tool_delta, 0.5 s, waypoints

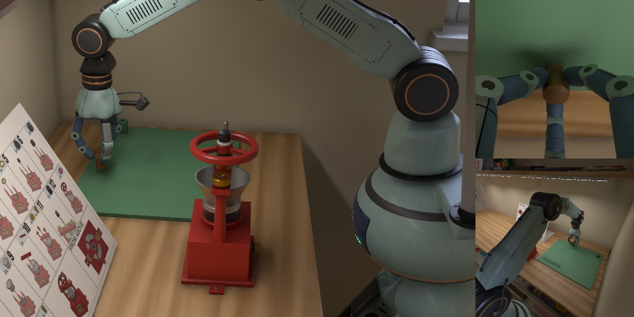R -259 639 1315, 0 100 0, -52 0 -85, 19, tips 0 -15 146, 15 9 146, -17 10 146. Base. Camera 692, 2 44 90, 100 -4 0

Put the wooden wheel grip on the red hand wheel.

R581519431500500500485t500514493i482489489m518489489
